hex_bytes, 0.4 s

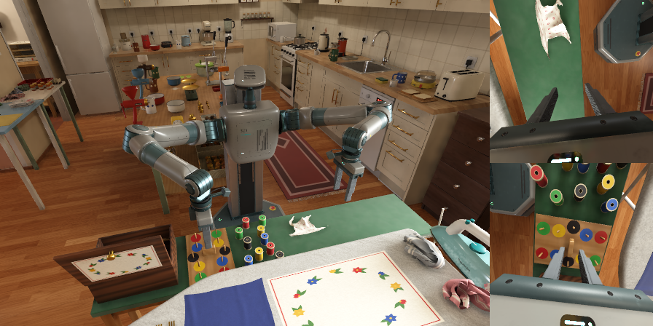R -156 750 660, 0 100 0, 25 -1 -97, 35. L 391 722 882, -1 100 0, -30 -1 96, 69. Base. Camera 1633, -2 54 84, 100 3 0

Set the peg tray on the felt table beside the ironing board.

7F77FB9A0800800800B97800800800800800800751800800800
